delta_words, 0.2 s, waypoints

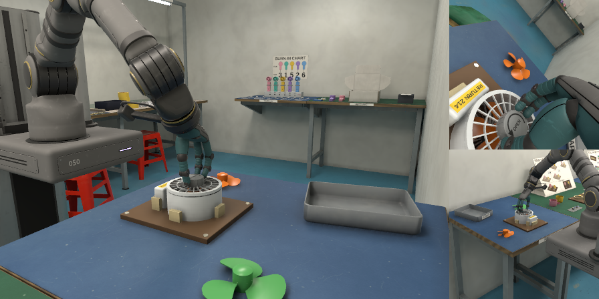R -58 184 586, 0 100 1, 47 -1 88, 35, tips 13 14 105, 20 61 105, 5 63 105. Base. Camera 1064, 0 23 97, 100 1 0

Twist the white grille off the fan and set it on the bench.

R right 1 up 7 cw 8 open 12t499493499i500507500m500505500 B500500500
